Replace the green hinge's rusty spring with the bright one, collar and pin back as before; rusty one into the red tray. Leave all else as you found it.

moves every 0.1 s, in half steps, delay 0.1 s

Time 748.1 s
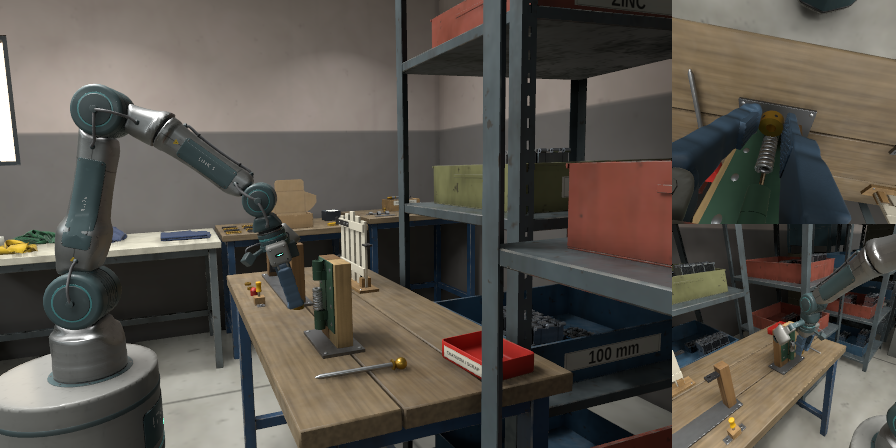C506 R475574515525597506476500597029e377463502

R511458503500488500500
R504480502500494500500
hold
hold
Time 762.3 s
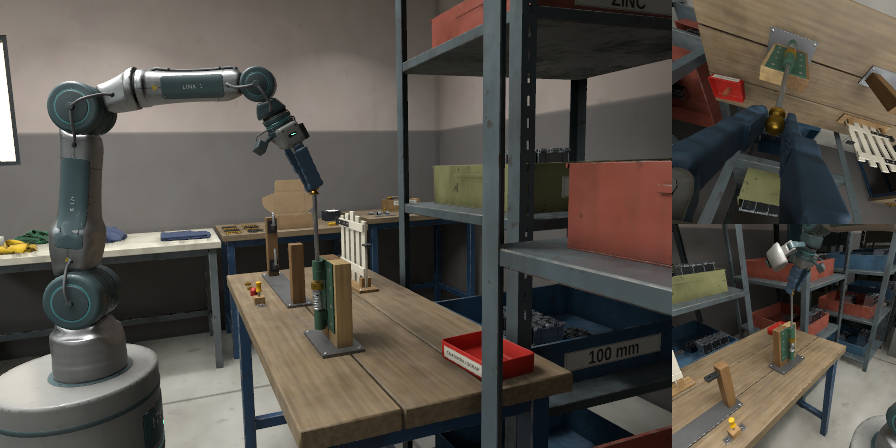C506 R488510519541590516466498594022e367461501

hold
hold
R497520500
R497542500
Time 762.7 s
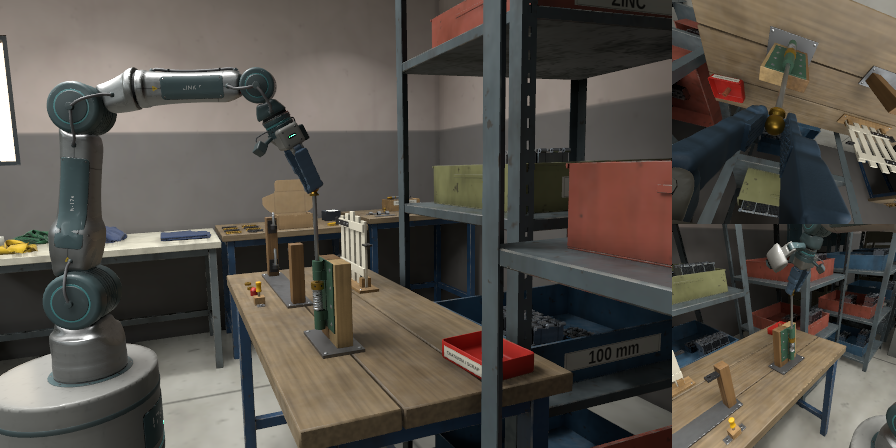C506 R488510519541590516466498594022e367461501

R499558499
R499558499
R499562501
R499562501
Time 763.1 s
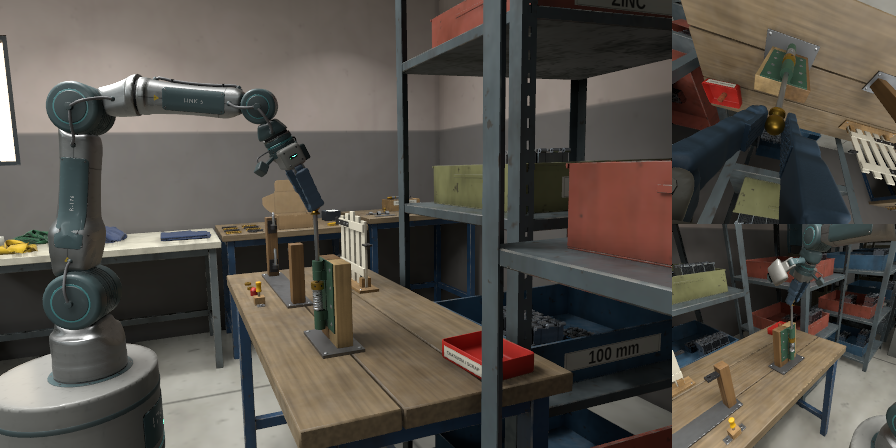C506 R488522518541590516466498594022e367461501

R499562501
R497562500
R497562500
R497560500
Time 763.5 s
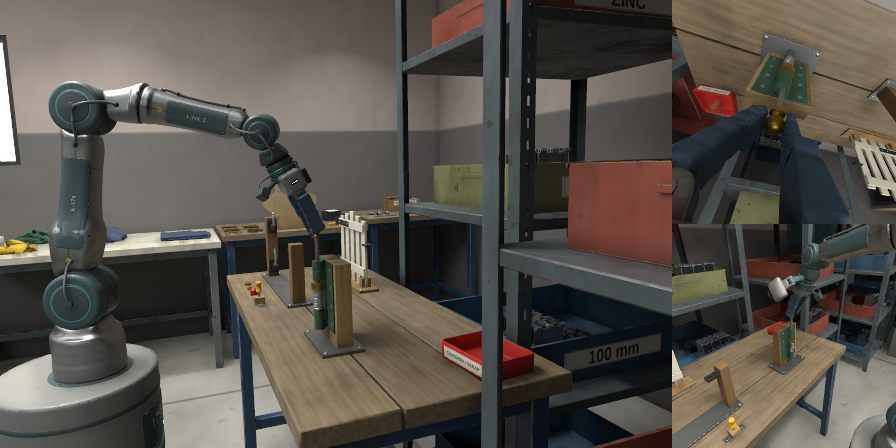C506 R488536519541590516466498594022e368461501

R499548499
R497536500
R497526500
R497518500
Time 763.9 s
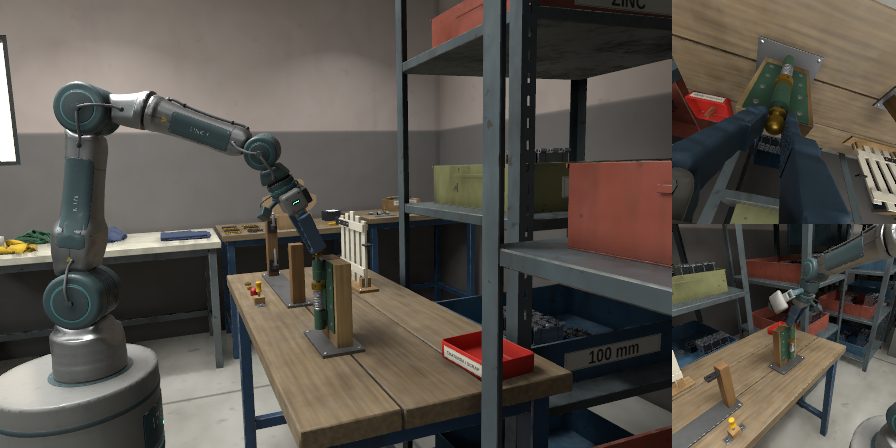C506 R488546519541590516466498594022e370462501

R497508500
hold
hold
R500500500500500500520
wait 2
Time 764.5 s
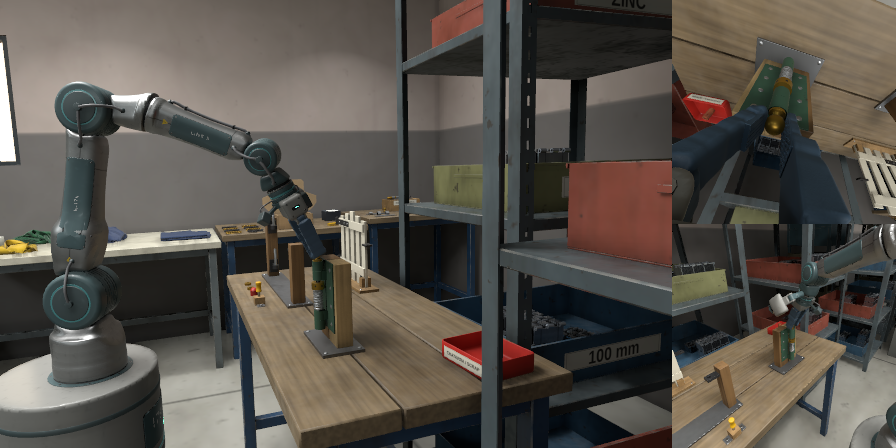C506 R488548519541590516466498594022e371462501

R497498500
hold
R497496500
hold
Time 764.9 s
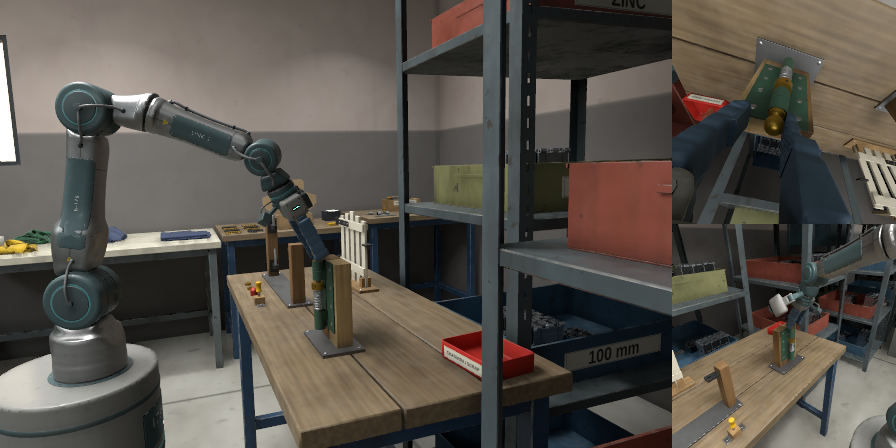C506 R488548519541590516466498594042e371462501

hold
R494492500
R490484501
R487476501
R485472498
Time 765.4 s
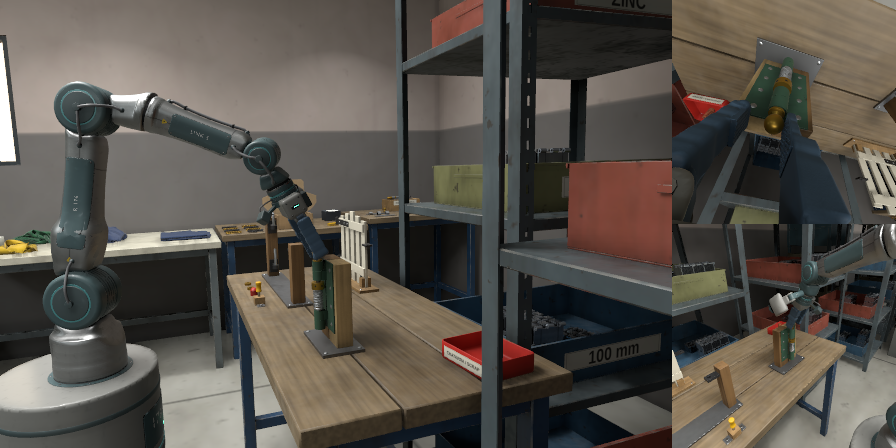C506 R488547519541590516466498594042e370462501

R478456494
R471436489
R464424487
R462424489
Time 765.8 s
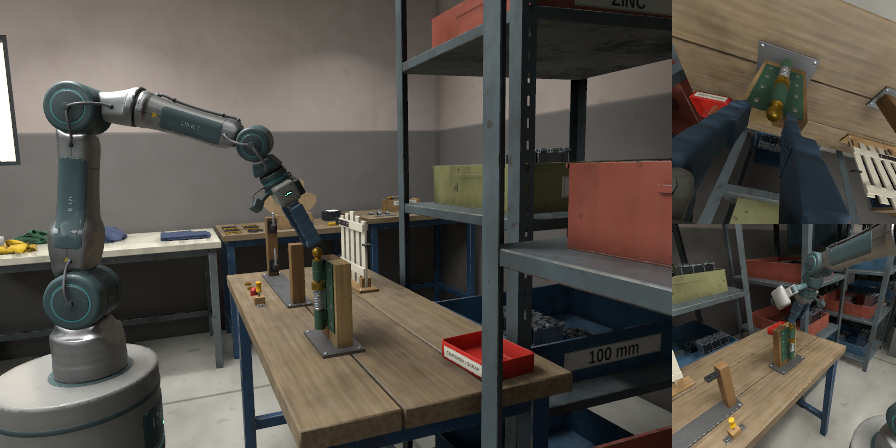C506 R484538518541590516466498594042e364461501

R471440492
R482460495
R492480497
hold
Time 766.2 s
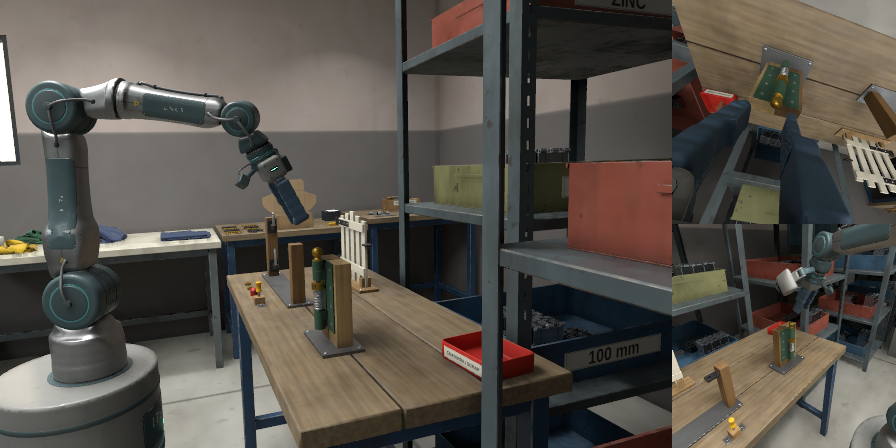C506 R478526516541589516466498594042e357461500

hold
hold
hold
hold
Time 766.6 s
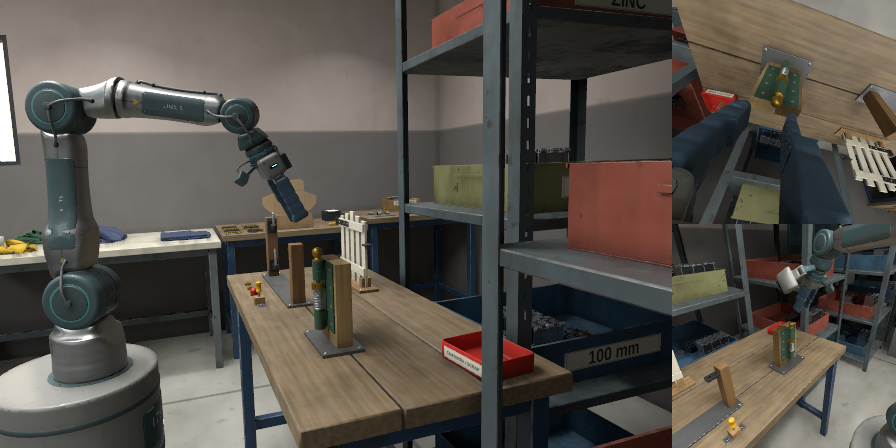C506 R478525516541590516466498594042e356461500

hold
hold
hold
hold
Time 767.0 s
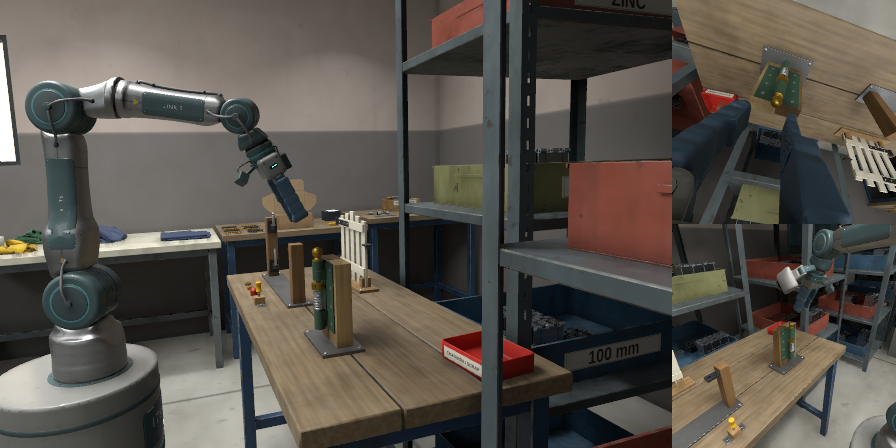C506 R478526516541590516466498594042e356461500

done
